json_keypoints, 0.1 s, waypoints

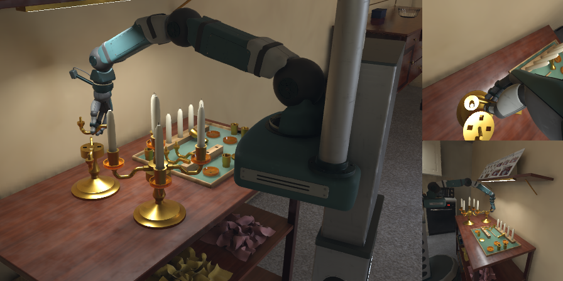R 737 -97 939, 0 59 -81, 13 -80 -58, 4, tips 14 37 124, 23 56 125, 6 56 125. Base. Camera -178 981 1503, 38 -83 -40, -90 -43 2
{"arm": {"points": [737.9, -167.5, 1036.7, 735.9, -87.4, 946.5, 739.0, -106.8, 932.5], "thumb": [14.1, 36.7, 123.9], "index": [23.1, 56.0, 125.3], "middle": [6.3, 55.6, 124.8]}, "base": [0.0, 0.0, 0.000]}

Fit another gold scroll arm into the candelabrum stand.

{"arm": {"points": [773.4, -92.9, 1038.7, 767.1, -14.5, 947.4, 770.8, -30.3, 935.8], "thumb": [16.8, 55.5, 116.7], "index": [21.0, 44.7, 120.5], "middle": [5.5, 47.2, 120.6]}, "base": [0.1, 0.0, 0.001]}
